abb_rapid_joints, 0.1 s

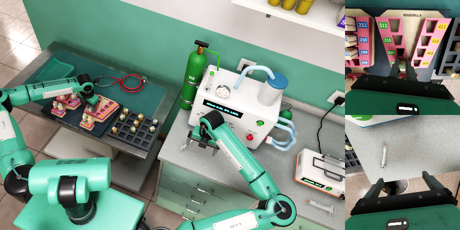R joints 105 55 -88 113 -77 99 -121, 512 -264 257, 0 0 -100, 0 -100 0, 110. L joints 92 58 -102 96 90 -79 27, 602 370 66, 0 0 -100, -19 -98 0, 20. Torso joints 530. Camera -79 -243 1248, 57 13 -81, 36 -93 11
T_ROB_R: MoveAbsJ [104.8,55.3,-88.3,113.4,-76.7,99.3,-120.7], vmax, fine, tool0;
T_ROB_R: g_MoveTo 110.0;
T_ROB_L: MoveAbsJ [91.8,57.9,-101.9,95.8,90.0,-79.4,26.8], vmax, fine, tool0;
T_ROB_L: g_MoveTo 19.5;
Set_torso [529.6];

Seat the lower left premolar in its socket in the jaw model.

T_ROB_R: MoveAbsJ [104.7,55.2,-88.3,113.2,-76.7,99.3,-120.7], vmax, fine, tool0;
T_ROB_L: MoveAbsJ [91.3,57.7,-101.9,95.5,89.9,-78.7,26.6], vmax, fine, tool0;
T_ROB_L: g_MoveTo 14.6;
